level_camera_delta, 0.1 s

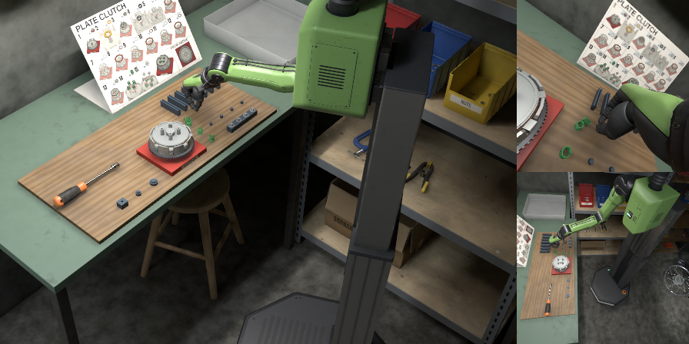R -147 1393 1759, 0 100 0, -71 0 71, 0, tips 16 40 124, 16 56 125, 6 44 69, -10 41 61. Base. Camera 2317, 3 69 73, 100 -4 0

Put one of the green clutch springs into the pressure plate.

R495494492500497500500t499502501i500499501m500500505r500499505 B500500500
